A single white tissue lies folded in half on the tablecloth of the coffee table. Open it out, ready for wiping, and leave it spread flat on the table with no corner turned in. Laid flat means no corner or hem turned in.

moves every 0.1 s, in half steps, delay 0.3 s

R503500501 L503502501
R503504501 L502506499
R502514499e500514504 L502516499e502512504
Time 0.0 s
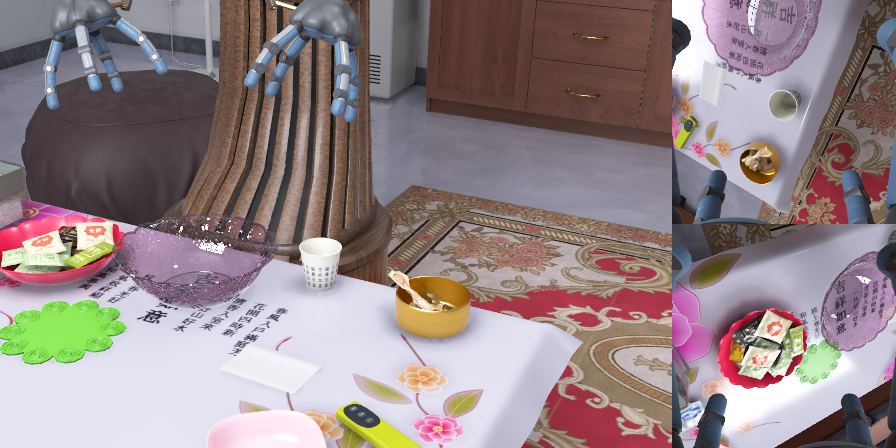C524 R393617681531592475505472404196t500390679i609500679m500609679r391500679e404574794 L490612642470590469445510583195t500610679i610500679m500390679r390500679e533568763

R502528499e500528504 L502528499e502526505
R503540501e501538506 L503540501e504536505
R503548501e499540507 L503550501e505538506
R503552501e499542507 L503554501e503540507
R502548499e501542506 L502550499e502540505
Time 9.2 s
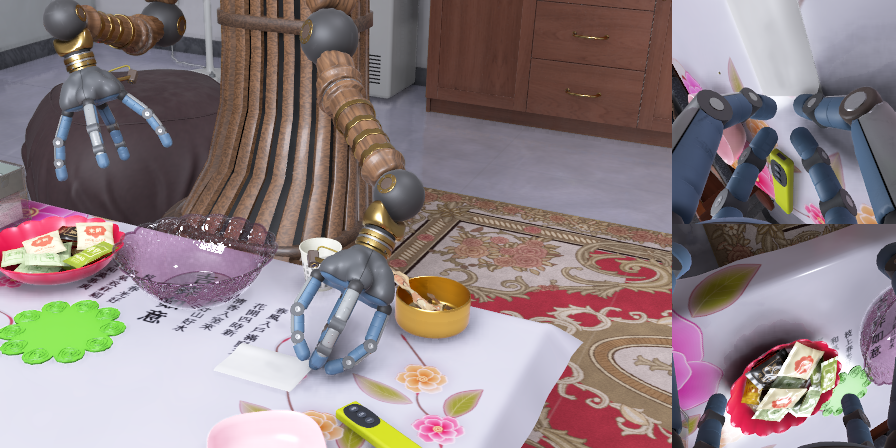C524 R393655681531592475505472404196t500390679i609500679m500609679r391500679e404612795 L498684542456570444486556581029t500526681i523500679m500478679r478500679e503594672

L507502501512476521500t500498499
L507502501511472519500
L505504502511472519500
L505504502509472520500
L504506505509472520500
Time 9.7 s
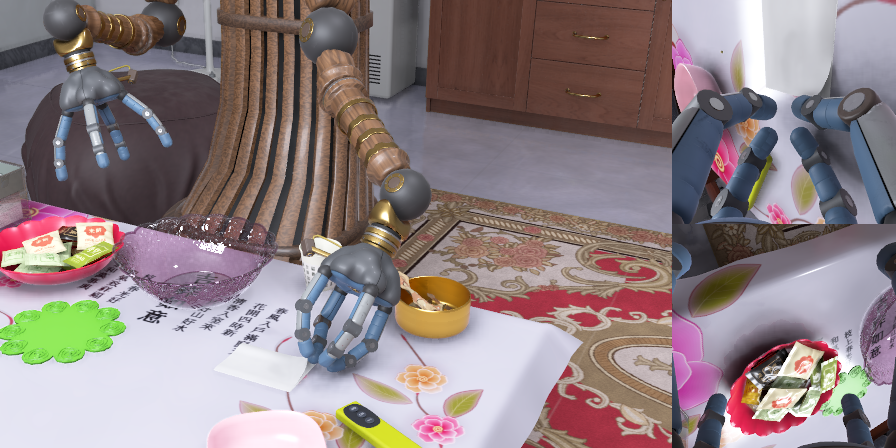C524 R393655681531592475505472404196t500390679i609500679m500609679r391500679e404612795 L499683543455569443458540582026t500523679i523500679m500478679r478500679e502594672

L503504503509472520500e470514531
L503504503509472520500
L505506502507472521500
L504506505507474521500
L502506505508474523500
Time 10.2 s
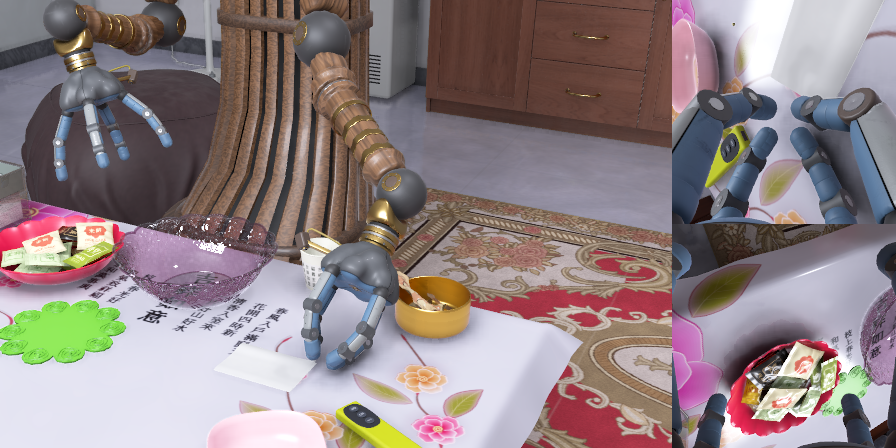C524 R393655681531592475505472404196t500390679i609500679m500609679r391500679e404612795 L500683544458566438431522569026t500523679i523500679m500478679r478500679e499596676

L504504505508472523500
L502506504507474521500
L500506504507474521500
L502506504507476521500
L502506504504486514500
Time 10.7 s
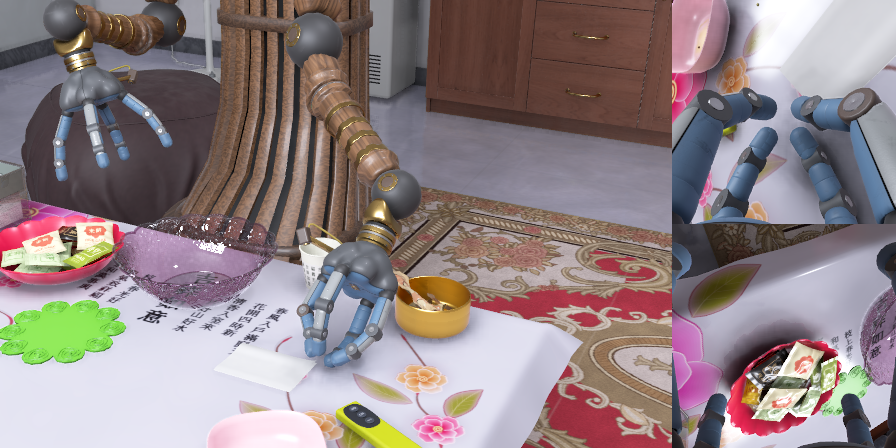C524 R393655681531592475505472404196t500390679i609500679m500609679r391500679e404612795 L501683545462563432413500550026t500523679i523500679m500478679r478500679e495598680

L503506501502494504500r498500500
hold
Lr497501501
L499504498503502501500
L482498490513508500500
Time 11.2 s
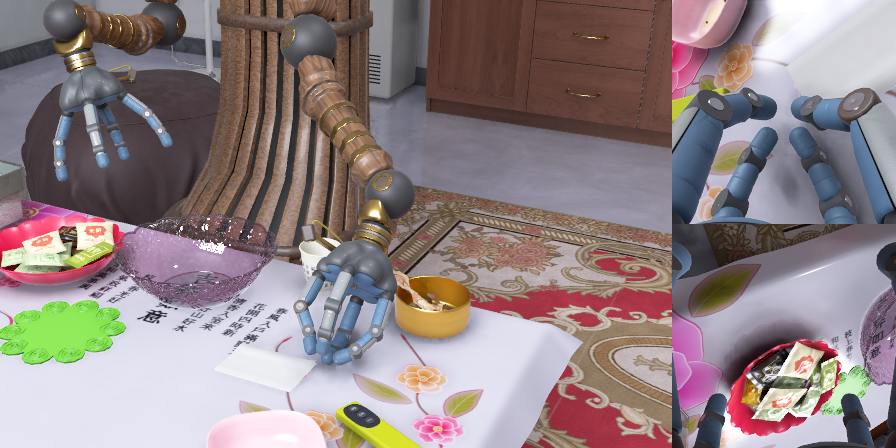C524 R393655681531592475505472404196t500390679i609500679m500609679r391500679e404612795 L501683546464562430408488536025t500523679i523500679m500478679r479500678e494599683

L470492483520516495500
L479494483504534474500
L495500494478554453500r501500500
L502502499466564445500
L502502499464566446500
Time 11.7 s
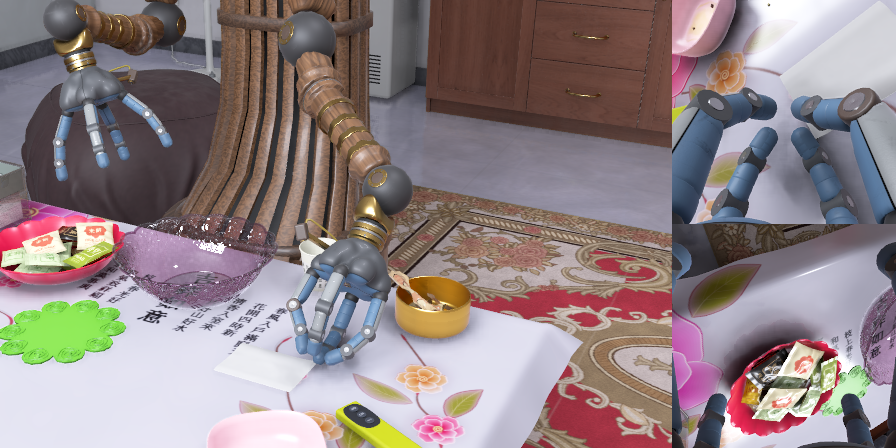C524 R393655681531592475505472404196t500390679i609500679m500609679r391500679e404612795 L496681544461569439411489544025t500523679i523500679m500478679r476501679e494595676

L502504499464566446500
L502504499464566446500
L502502499463566447500e503512521
L502504499463564447500
L504504498464564446500
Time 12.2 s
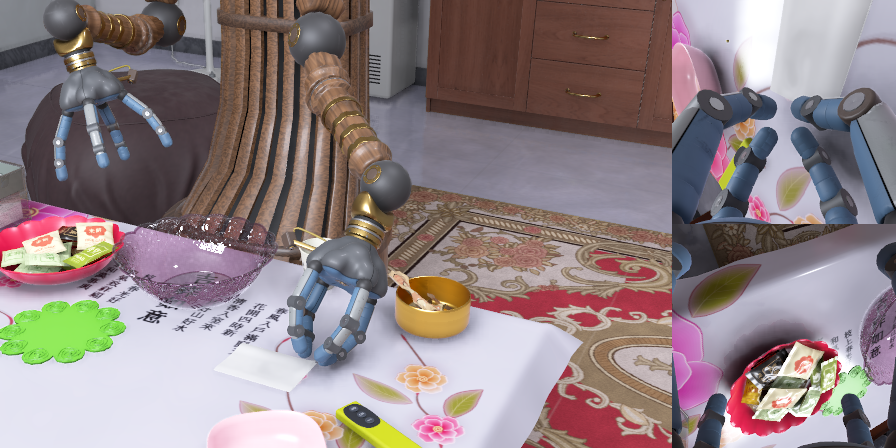C524 R393655681531592475505472404196t500390679i609500679m500609679r391500679e404612795 L496682544461571441461545580025t500523679i523500679m500478679r477501679e500597678

L504504498464564446500
L502504499464566446500
L500506500466562450500
L502512499480538470500
L503520501493512490500
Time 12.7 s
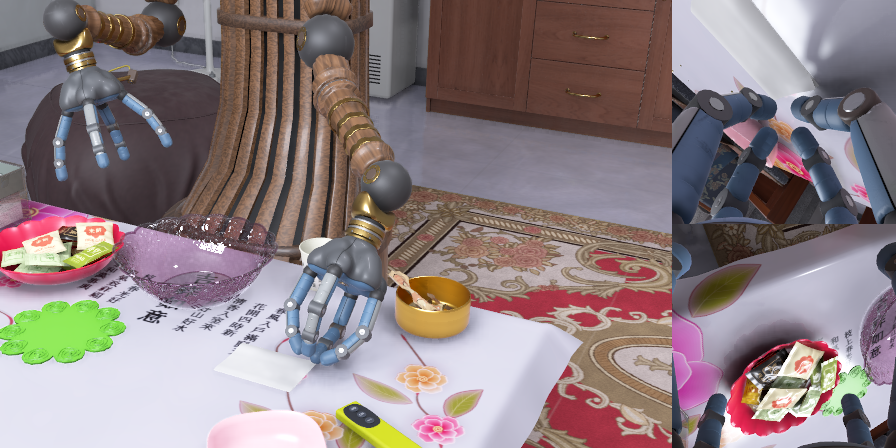C524 R393655681531592475505472404196t500390679i609500679m500609679r391500679e404612795 L496682544461570441539571558025t500523679i523500679m500478679r477501679e503599680

L502516499
L502512499
hold
hold
hold
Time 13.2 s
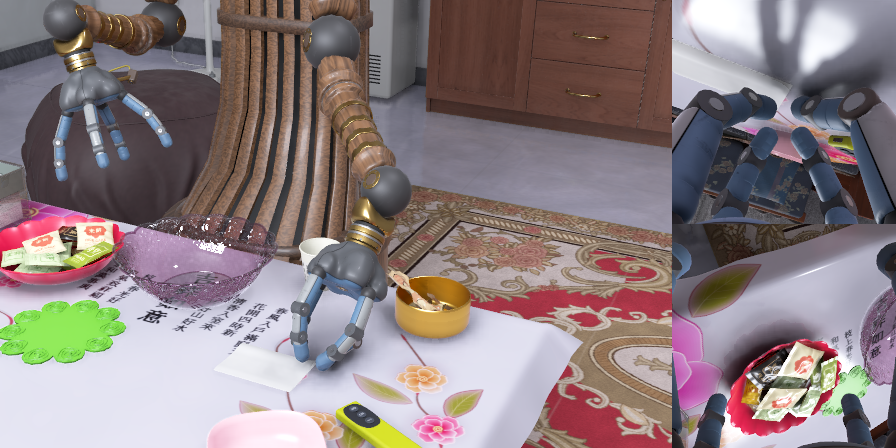C524 R393655681531592475505472404196t500390679i609500679m500609679r391500679e404612795 L496684544461570441564567537025t500523679i523500679m500478679r477501679e505598679

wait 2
L503506497
L503508497
L504506498
hold
Lt500502501
hold
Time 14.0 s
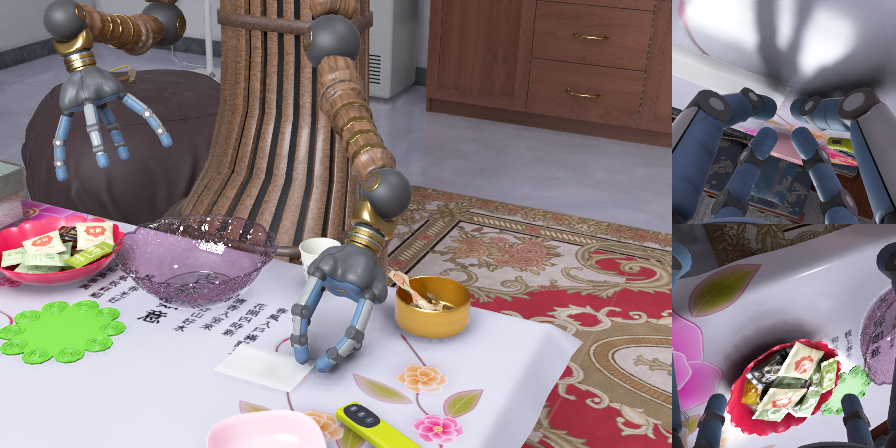C524 R393655681531592475505472404196t500390679i609500679m500609679r391500679e404612795 L496685544461570441564567537024t500521678i523500679m500478679r477501679e505598678

L495504502t500503501
L489504505
L492504506502500504500t500503502
L495506504503500507500
L498506505506500508500
L498506505506500508500
